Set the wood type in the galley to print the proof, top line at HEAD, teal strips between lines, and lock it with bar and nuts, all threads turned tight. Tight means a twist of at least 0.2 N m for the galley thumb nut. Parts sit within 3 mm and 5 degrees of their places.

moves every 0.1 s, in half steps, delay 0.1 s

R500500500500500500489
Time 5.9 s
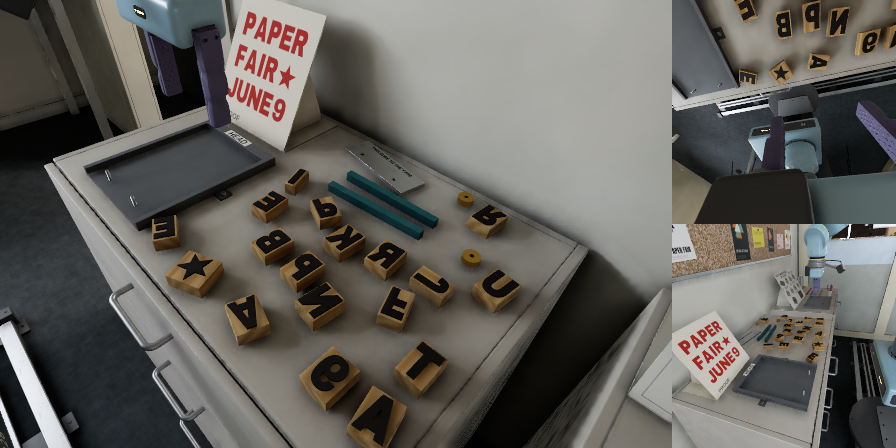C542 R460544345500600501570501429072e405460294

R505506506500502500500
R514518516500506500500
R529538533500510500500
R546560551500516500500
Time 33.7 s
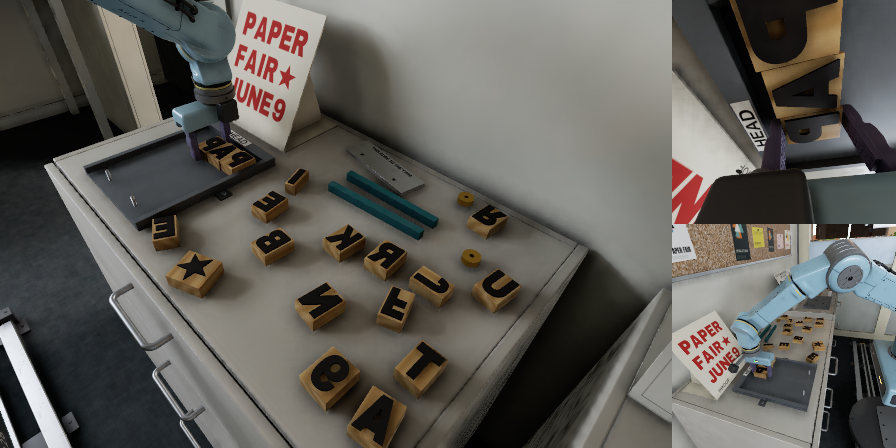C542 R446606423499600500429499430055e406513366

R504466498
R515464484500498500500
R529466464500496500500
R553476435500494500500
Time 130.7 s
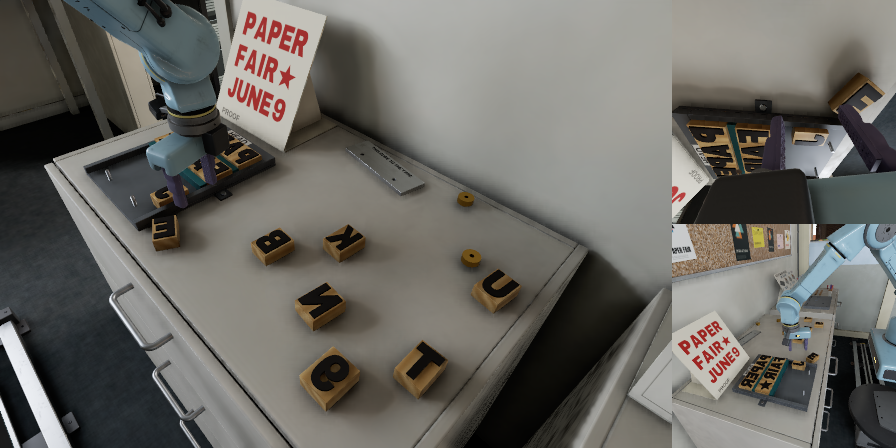C542 R453596378499600500463500407055e414491331

R614488442500406500500
R615490443500406500500
R618492442500406500500
R613496444500410500500
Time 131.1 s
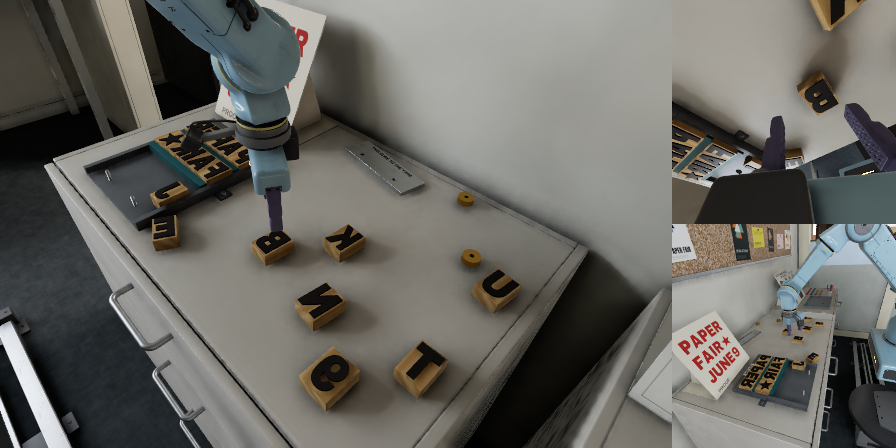C542 R475593367499600500524500403061e437487321

R609500444500412500500
R612502442500410500500
R609504446502412499500
R608506447502414499500
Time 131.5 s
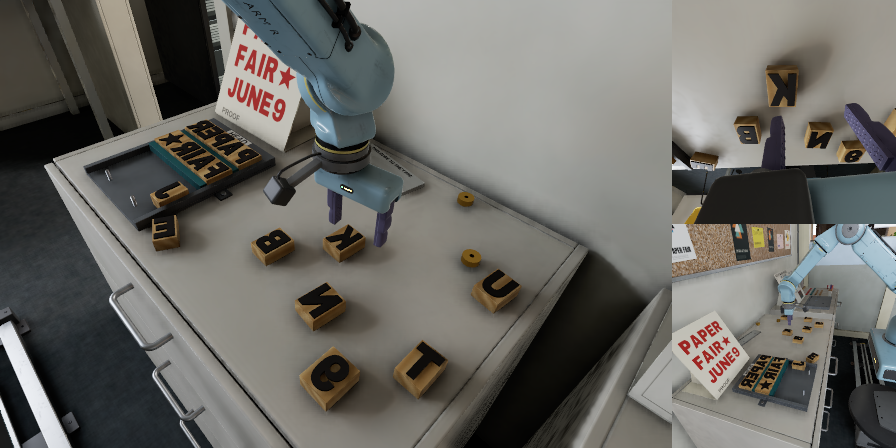C542 R503593354499600500585501447061e458489310

R606510448500412500500
R602512449500414500500
R600512450502416499500
R599516448502416499500
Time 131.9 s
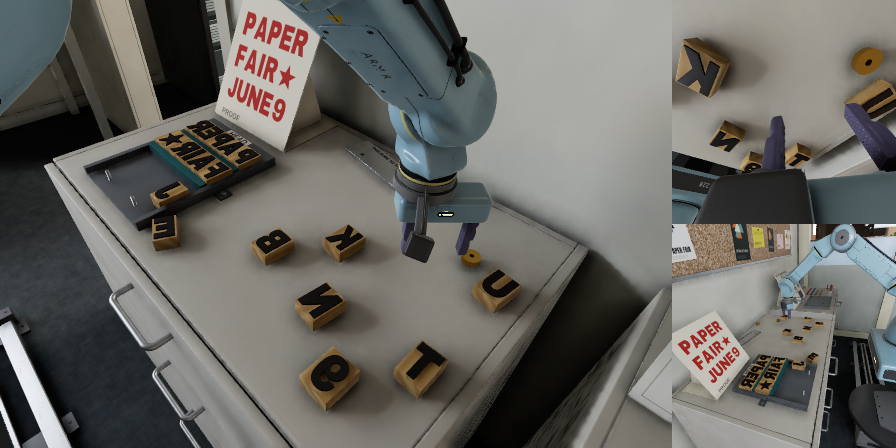C542 R526595342499600500600501510061e475496299

R596520450500418500500
R577520461499440498500
R547516478501470497500
R523510489500488500500
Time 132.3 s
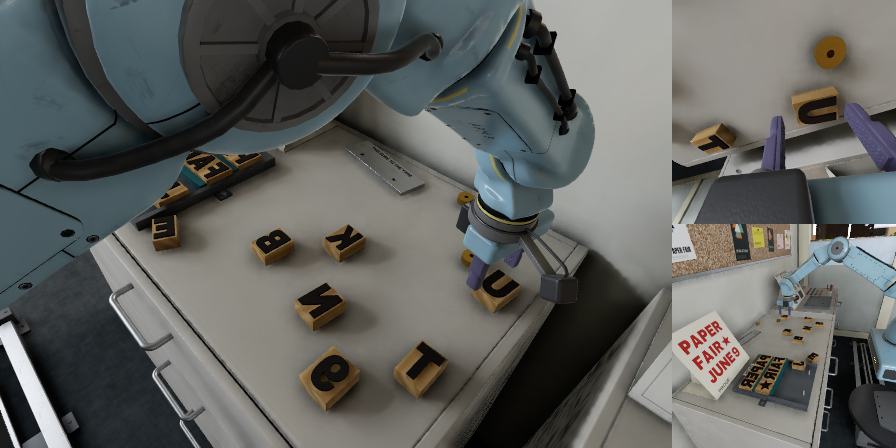C542 R544599333499600500584500555061e488507289

R509506496500496500500
hold
hold
hold
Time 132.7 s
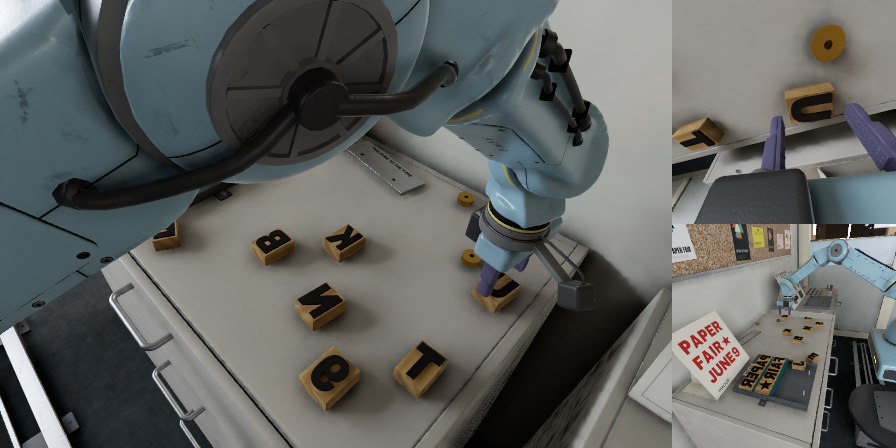C542 R547600332500600501580500560061e490510288

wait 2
R501506502
R502516504
R502528504
R501532502
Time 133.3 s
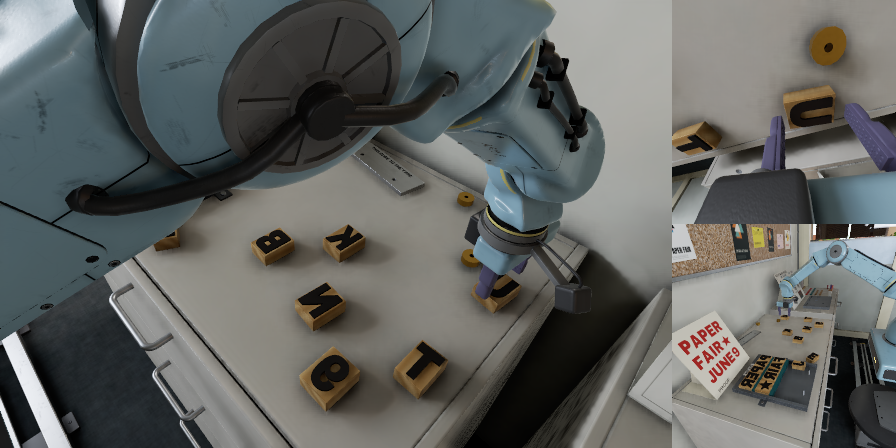C542 R547603333500600501580500560061e491511289

R503526501
R504516503
hold
hold
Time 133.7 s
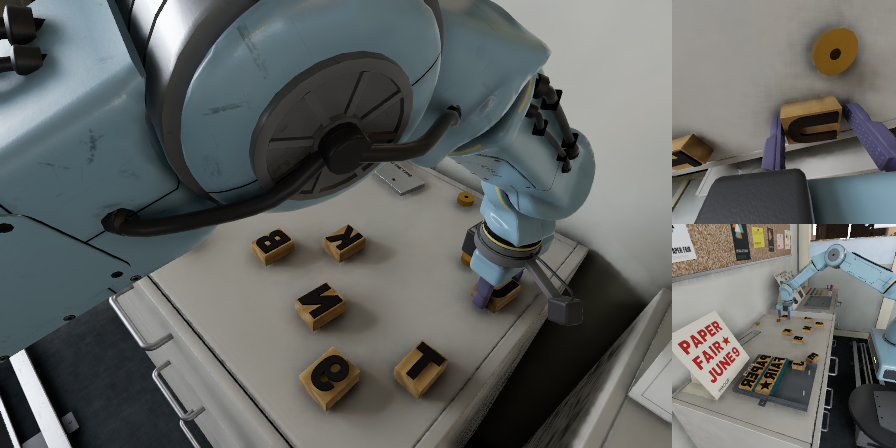C542 R547607333500600501580500560061e492514290

R500500500
hold
R500500500501500502482
hold
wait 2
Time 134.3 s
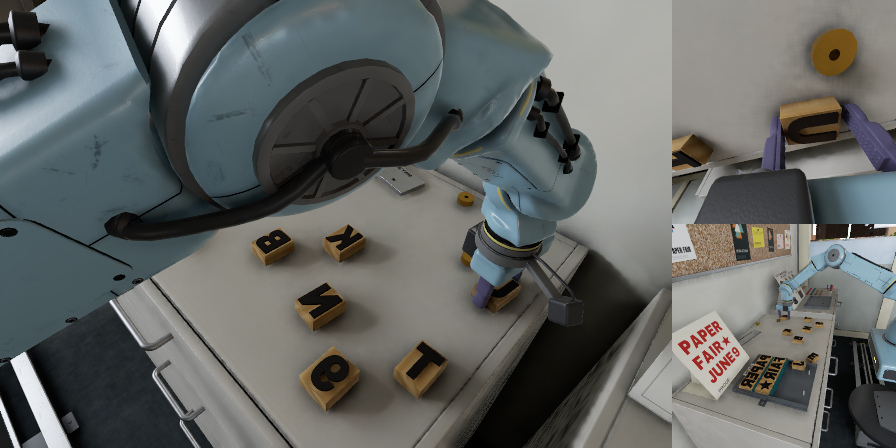C542 R547607333499600501580500559054e492515290

hold
hold
R500498500
R500488500500500500490
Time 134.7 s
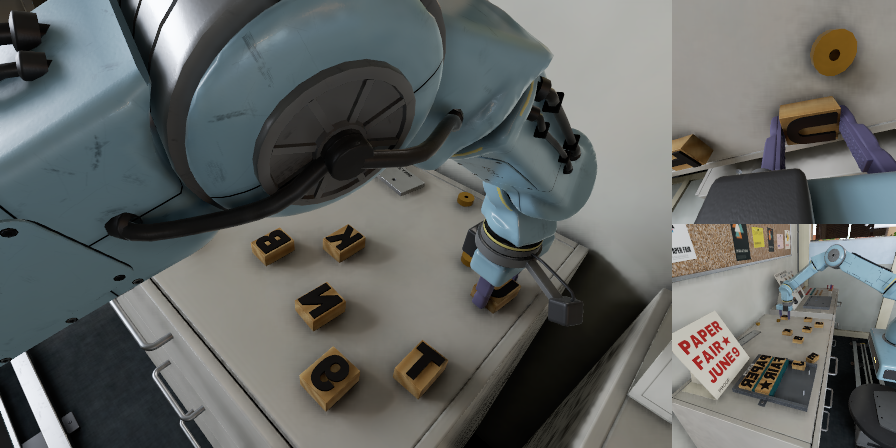C542 R547607333499600501580500559050e492515290

R500476500
R500466500
R496462502
R478466510
